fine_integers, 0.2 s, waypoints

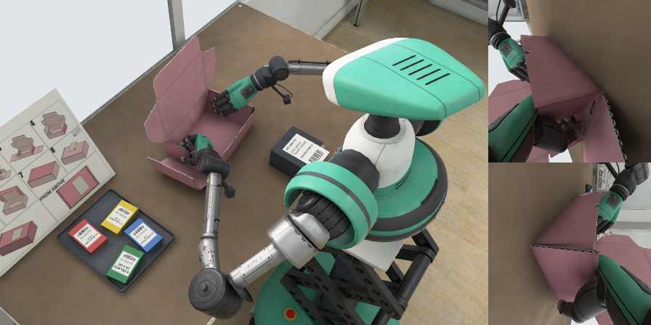R 564 -77 33, 73 11 -67, -13 99 2, 33, tips 15 23 124, 21 71 126, 4 71 125, -13 71 121, -28 73 109. L 522 148 29, 76 23 -61, -18 97 13, 0, tips 16 -36 124, 22 -50 125, 4 -48 122, -12 -45 120, -28 -49 109. Base. Camera -107 746 1164, 34 -49 -80, -80 -60 3
56375,-7709,3327,-1344,23069,888,3327,1508,2261,12447,2111,7066,12587,445,7109,12509,-1262,7137,12142,-2753,7343,10935,52158,14793,2859,-1359,22285,2504,0,1555,-3633,12417,2189,-4991,12537,431,-4812,12192,-1174,-4528,11991,-2806,-4922,10947,0,0,0

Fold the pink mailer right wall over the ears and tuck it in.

56281,-7768,2955,-1350,22984,883,2484,1508,2711,12447,2099,6889,12557,445,6609,12509,-1262,6637,12142,-2753,6844,10935,52279,14832,2524,-1389,22124,2508,0,1695,-5608,11636,1992,-4044,12073,510,-4479,11964,-1126,-4288,11866,-2774,-5096,10945,48,-30,-3
